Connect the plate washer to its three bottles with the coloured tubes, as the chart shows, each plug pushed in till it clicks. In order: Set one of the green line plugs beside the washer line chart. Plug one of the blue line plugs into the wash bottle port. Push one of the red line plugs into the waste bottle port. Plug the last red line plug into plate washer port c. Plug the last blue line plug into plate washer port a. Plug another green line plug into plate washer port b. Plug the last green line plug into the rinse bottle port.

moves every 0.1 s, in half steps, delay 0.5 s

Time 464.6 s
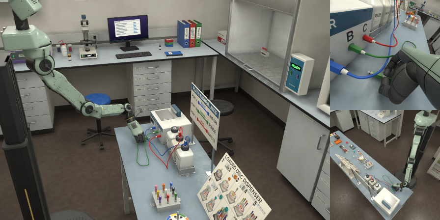C528 R461806708528596510535500406000t523545627i526565630m508553585r487548575e374720674

Rm500501497r500501497
hold
hold
R492500495t501512495i501489494r500501500
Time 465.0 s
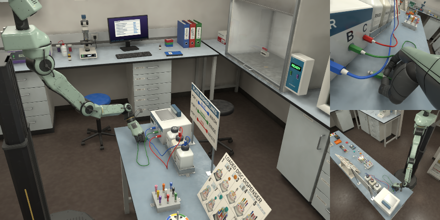C528 R461806709528596510535500406000t523545628i526565630m508553579r487549571e374720674

R485494491t501513494i501487493
R471488486i502487492r500501500
R459482481t501509496i500490495r500501499
R453470479t501508497i496492496
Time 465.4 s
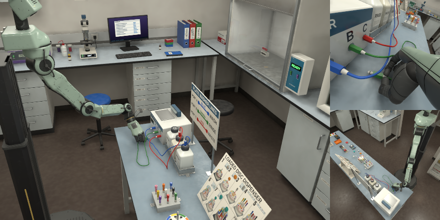C528 R461806709528596510535500406000t523545628i526565630m508554576r486550568e374720674

R457450479498498500500t502509496i499490495
R475418482486490503500t503511495i502488493
R497394486471480506500t504513494i503487492
R517398489459472509500t504514493i503486491
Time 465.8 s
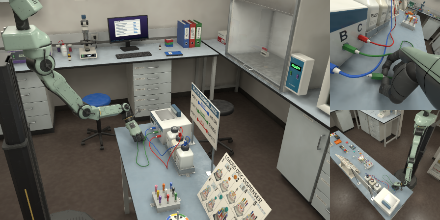C528 R457805707527596510535500406000t522546628i530564630m508554576r486551568e370724670

R529416488449466510500
R535428489445462508500
R535434489445460508500
R535438489445460510500
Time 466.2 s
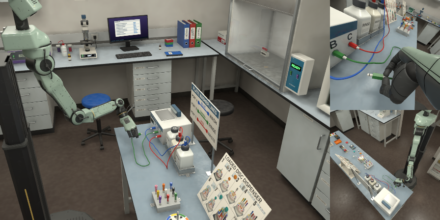C528 R449790702526596505540494409000t521546628i525565631m508554576r486552567e360730662

R537444489445460510500
R539450487445460508500
R541454485445460508500
R541458481445460508500
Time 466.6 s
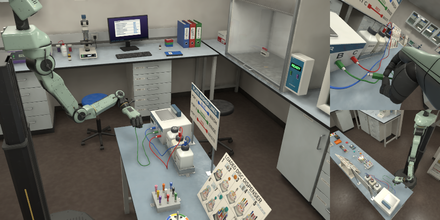C528 R454774698521596479561471426000t521546628i525565631m508554576r486552567e362728665

R544462479445460508500
R548466477445460508500
R552470476445458508500
R556474472447458508500
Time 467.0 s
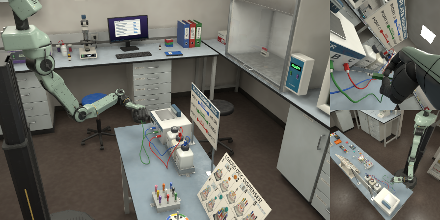C528 R463759694526580446583453469000t521546628i525565631m508554576r486552567e364727667

R558476468449460508500
R561476466453464507500
R558476468462468505500
R550482474470476504500
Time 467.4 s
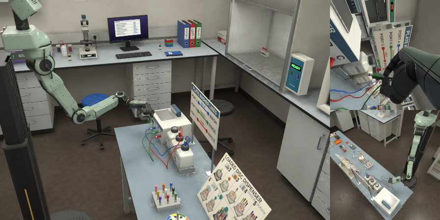C528 R474750688539556427589457515000t521546628i525565631m508554576r486552567e363729662

R539486481478482502500
R523492490490490501500
R506496496498496500500
R500498500t503512494i502487492
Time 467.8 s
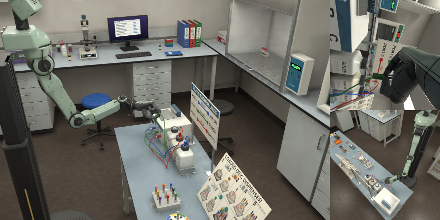C528 R486744682555533424583473549000t521546628i525565631m508554576r486552567e362731655

Rt503508496i502491495m500501499
Rt502506497i500493496
hold
Rm500500501
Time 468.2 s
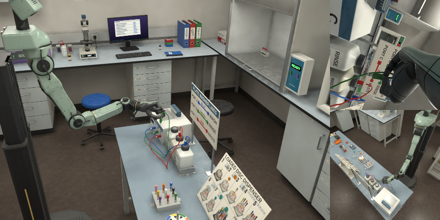C528 R495741678564522427577485563000t521546628i525565631m508554576r486552567e363731652

R504500500502500498500
R520502499506498494500
R540504499511496491500
R556504498515496487500
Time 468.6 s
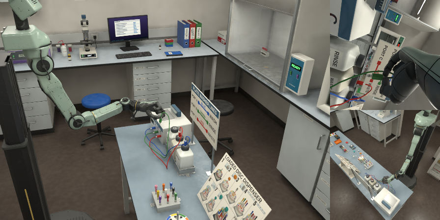C528 R495740678565522427576485563000t521545628i526564631m508555575r486552567e363732652

R564504499517496483500t503508497i501492495
R558504498517496485500t503510496i501491494
R546506499513496489500t503511495i501489493
R534508498507496492500t504512494i502488492
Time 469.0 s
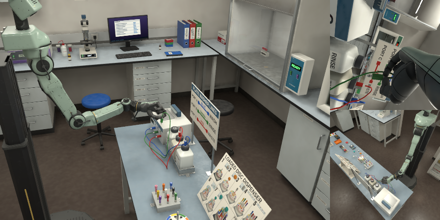C528 R497741678566522428575482563000t520545628i526564631m508554576r486552567e364731652

R526512500t504513494
R522512500t503508496i502492495m500500499
R520512499t503507498i502493497
R512506499
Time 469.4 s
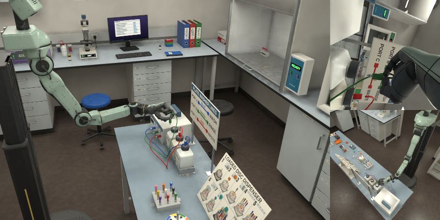C528 R510742677570523432571467562000t520545628i526564631m508554576r486552567e372728654

Ri501493496
hold
hold
hold
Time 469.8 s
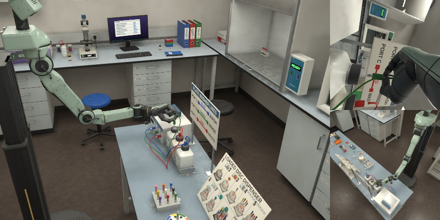C528 R516744677571523434569463562000t520545628i525564631m508554576r486552567e378725656

R500506500500500504500
R500512500500500506500
R500514500500500506500
R500512500
